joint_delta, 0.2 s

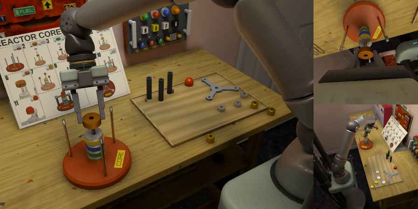R joints -33 36 13 80 16 80 54, 381 418 1021, -46 11 -88, -24 -97 0, 44. Torso joints 500. Base. Camera -211 582 1479, 70 -42 -58, -51 -86 1

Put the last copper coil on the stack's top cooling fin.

R500505500507500489496488 B500500500
